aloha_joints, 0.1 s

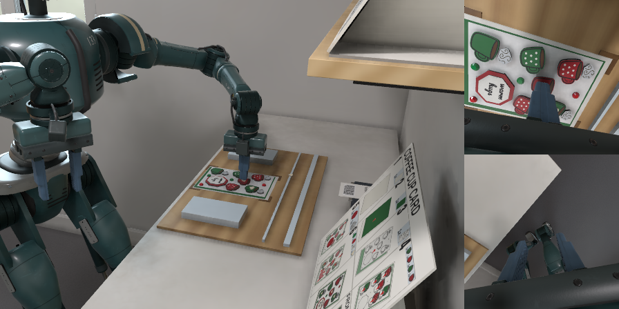R joints 79 61 -62 126 -83 108 -95, 350 -240 220, -1 0 -100, -34 -94 1, 45. L joints 57 69 -72 112 -106 82 -29, 393 322 34, 0 0 -100, 95 31 0, 0. Torso joints 380. Base. Camera 952 -687 588, -47 79 -39, 85 52 3
[0.994, 1.196, -1.263, 1.957, -1.845, 1.431, -0.513, 0.00, 1.383, 1.060, -1.084, 2.207, -1.443, 1.890, -1.652, 0.41, 0.380, 0.000, 0.000, 0.000]

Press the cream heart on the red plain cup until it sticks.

[0.986, 1.193, -1.268, 1.953, -1.852, 1.423, -0.512, 0.00, 1.382, 1.060, -1.084, 2.206, -1.443, 1.890, -1.652, 0.41, 0.380, 0.000, 0.000, 0.000]
